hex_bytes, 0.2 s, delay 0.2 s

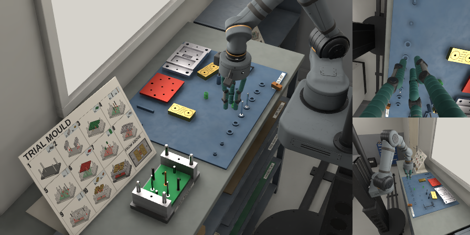R 178 1216 1410, -2 100 0, -91 -2 -41, 23. Base. Camera 1331, 0 67 74, 100 1 0

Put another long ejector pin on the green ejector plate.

78B701877800800800D1F800800800
